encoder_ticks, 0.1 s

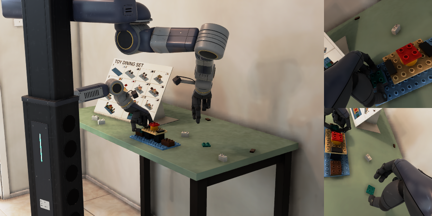R joints 88 89 -122 113 85 -25 -13, 381 -289 888, 0 0 -100, 82 57 0, 40, tips 15 19 124, 24 75 125, 6 74 125, -10 40 66, -22 39 60. L joints -1 -1 -30 99 1 -62 19, 392 -16 783, -11 -18 -98, -96 28 5, 15, tips 18 -25 106, 18 -66 107, 7 -45 63, -10 -43 56, -22 -42 51. Torso joints 607. Base. Camera -1294 -1235 1413, 81 54 -24, 55 -83 -1
3053,3062,665,3334,3014,1763,1896,40,15,19,124,24,75,125,6,74,125,-10,40,66,-22,39,60,2036,2033,1708,3172,2055,1343,2260,15,18,-25,106,18,-66,107,7,-45,63,-10,-43,56,-22,-42,51,607,0,0,2048

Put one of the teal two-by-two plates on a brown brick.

3053,3063,666,3335,3015,1763,1897,40,15,19,124,24,75,125,6,74,125,-10,40,66,-21,39,60,2036,2033,1708,3174,2055,1337,2260,1,18,-33,103,19,-57,104,7,-45,63,-10,-43,57,-22,-42,51,607,0,0,2048
